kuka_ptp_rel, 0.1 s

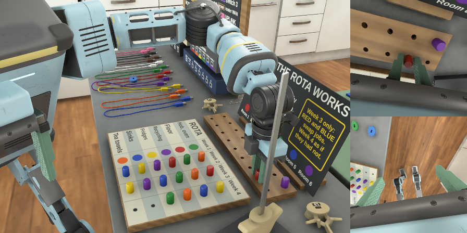R joints 151 27 -95 94 -64 97 -113, 492 -109 1043, 0 0 -100, 0 -100 0, 110. L joints -47 122 60 85 98 -70 85, 552 424 775, 0 0 -100, 87 -49 0, 24. Torso joints 327. Base. Camera 831 -164 1307, -60 62 -51, 72 69 -1

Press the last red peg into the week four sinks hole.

L: GRIP(0.5)
